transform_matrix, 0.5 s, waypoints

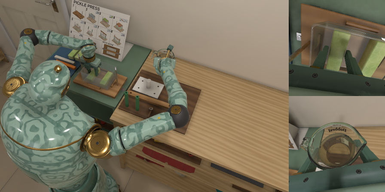R 699 -176 204, 73 36 -58, 44 -90 0, 85. L 492 191 59, 1 2 -100, 16 -99 -1, 42. Base. Camera -149 -571 1123, 51 31 -81, 55 -84 2
right matrix: 0.520 0.440 0.733 0.699 0.253 -0.898 0.360 -0.176 0.816 -0.002 -0.578 0.204; gripper: 0.085
left matrix: 0.986 0.165 0.013 0.492 0.164 -0.986 0.016 0.191 0.015 -0.013 -1.000 0.059; gripper: 0.042
base: 0.000 0.000 0.000

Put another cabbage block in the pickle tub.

right matrix: 0.518 0.440 0.734 0.698 0.252 -0.898 0.361 -0.176 0.818 -0.002 -0.575 0.206; gripper: 0.075
left matrix: 0.986 0.165 0.020 0.492 0.165 -0.986 0.011 0.191 0.021 -0.008 -1.000 0.096
